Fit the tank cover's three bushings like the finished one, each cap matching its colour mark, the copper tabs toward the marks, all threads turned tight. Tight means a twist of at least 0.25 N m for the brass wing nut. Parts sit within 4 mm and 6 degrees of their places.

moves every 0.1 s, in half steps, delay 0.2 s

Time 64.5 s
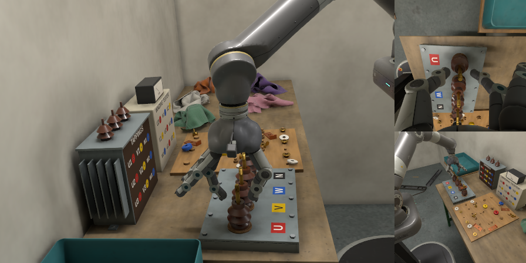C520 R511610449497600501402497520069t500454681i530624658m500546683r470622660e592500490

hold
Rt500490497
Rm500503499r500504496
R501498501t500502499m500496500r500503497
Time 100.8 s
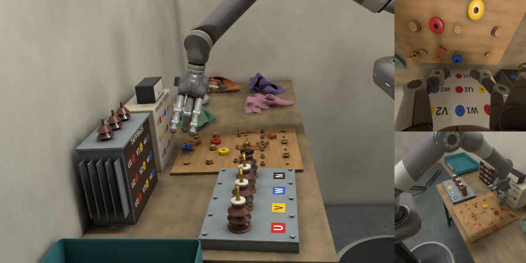C520 R480615577476597497488494401046t500464676i530625657m500533678r470622659e577492571

R499514501
R500508500
hold
hold
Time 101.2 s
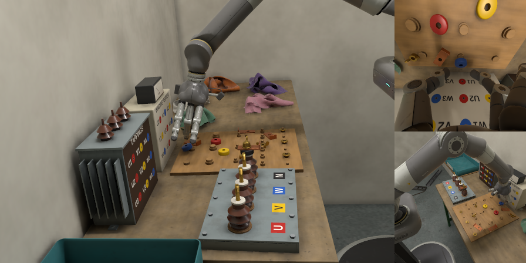C520 R479620579475597498489495401046t500464676i530625657m500533678r470622659e576495572

hold
R497508497503496500500
R497518494506490500500
R495530494506492500500
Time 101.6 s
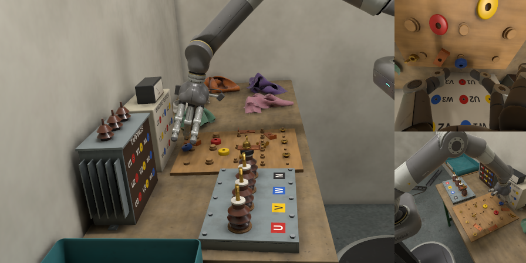C520 R479621579475597498490496401046t500464676i530625657m500533678r470622659e575495572

R492536497504496502500
R492532500
R493526501
R496516501
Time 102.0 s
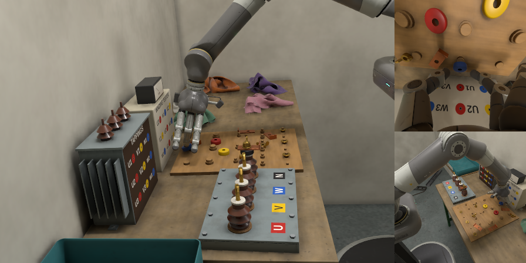C520 R478628578475597500494499400046t500464676i530625657m500533678r470622659e572500570

R497512500t500504500m500496500r500503497
hold
R500502500t500504500m500496500
Rt500504500m500496500r500503497
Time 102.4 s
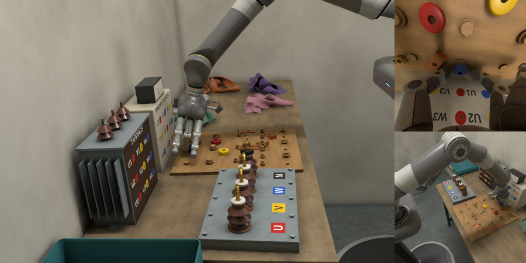C520 R477631578475597500494499400041t500467676i530625657m500531678r470621660e571502571

Rt500504500m500496500
R500500500t500504500m500496500
Rt500501500m500501500
Rt500502500i500499501m500495499r500503497
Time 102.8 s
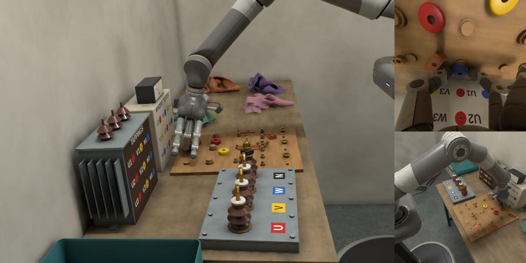C520 R477631578475597500494499400034t500470676i530625657m500528678r470621661e571502571

Rt500506498i500493506m500489497r500499500
Rt500509497m500484495r500496504
Ri500493506m500487496r500494505
R501498499500498500500t500510497i500492506m500486496r500494504
R505488490500496500500i500492506r500494504
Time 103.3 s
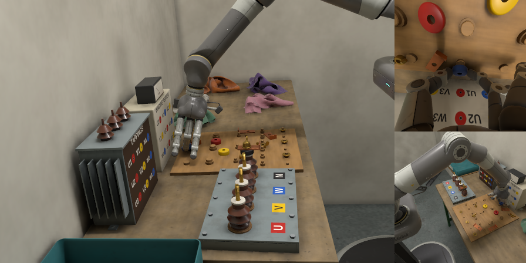C520 R477631578475597500494499400031t500471675i530619662m500526677r470616664e571502571

R509476481499496501500i500492506r500495504
R517454465497492503500i500492505r500493504e523456487
R525436453498488504500i500492505e533440483
R529428440498484504500e542434486
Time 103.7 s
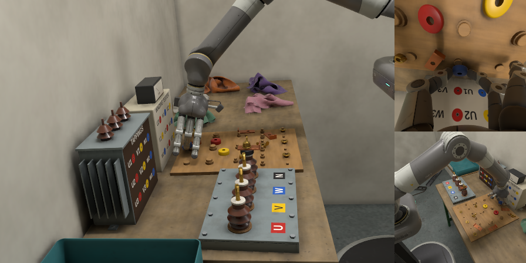C520 R479628575474597499497498400031t500471675i530611668m500525677r470610669e574497569

R532428435496484504500i500495503r500495503
R534430433496484504500i500496502r500494503
R534432431497482506500
R534432431497482506500
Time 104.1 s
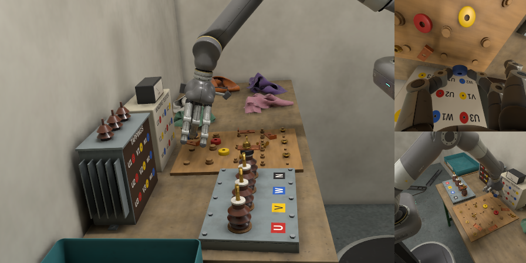C520 R485612561470595493509496400031t500471675i530603673m500525677r470602673e584482567

R534434431497484506500i500497501r500497501
R537442428497482506500
R540454422497480506500i500497501r500497501
R542472415497480508500i500496501
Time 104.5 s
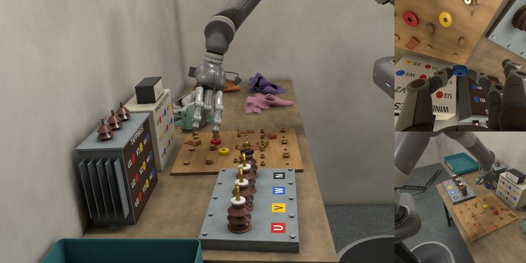C520 R493597545467593488523495403031t500471675i530599675m500525677r470597676e595471563

R543486411497480508500
R546496408497478508500
R545500410497478511500
R545500410497478511500
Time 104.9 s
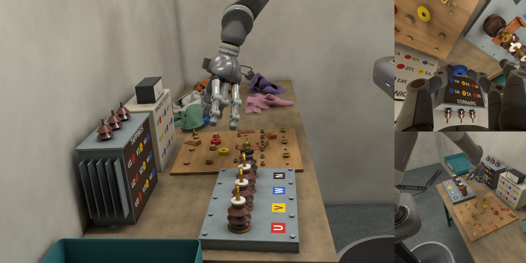C520 R503591526463591481538496408031t500471675i530594676m500525677r470595676e602465560

R545500410497478511500
R543502414497480511500
R540504420498482510500
R534512433500484508500
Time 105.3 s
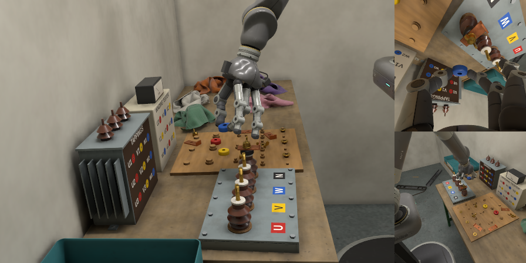C520 R513591506459587472553498415031t500471675i530594676m500525677r470595676e606463556

R525518450498488507500
R514524471498494504500
R508522488500498503500
R503516494
